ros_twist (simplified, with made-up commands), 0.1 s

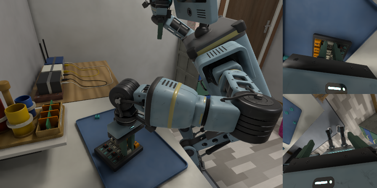R 364 37 325, 0 0 -100, 0 -100 0, 110. L 431 540 38, -1 1 -100, 59 81 0, 18. Base. Camera 340 932 467, 11 -87 -48, -99 -14 2

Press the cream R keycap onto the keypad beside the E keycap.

right_twist: {linear: {x: 0.000, y: 0.000, z: 0.000}, angular: {x: 0.00, y: 0.00, z: 0.00}}
right_gripper: {position: 0.110}
left_twist: {linear: {x: 0.004, y: -0.003, z: 0.000}, angular: {x: 0.00, y: 0.00, z: 0.00}}
left_gripper: {position: 0.034}
cmd_vel: {linear: {x: 0.000, y: 0.000}, angular: {z: 0.00}}
